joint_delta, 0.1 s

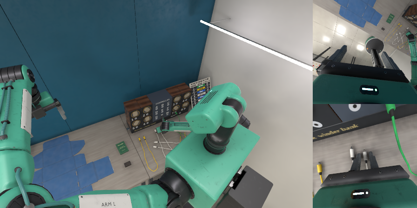R joints 19 30 -46 78 8 -58 65, 604 -304 17, 47 -19 -87, -36 -93 1, 26. L joints -18 137 33 87 134 -98 21, 528 398 780, 0 0 -100, 0 -100 0, 110. Torso joints 867. Base. Camera -34 391 1283, 50 -50 -70, -70 -71 1

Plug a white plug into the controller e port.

R498501500503499498501474 B500500500
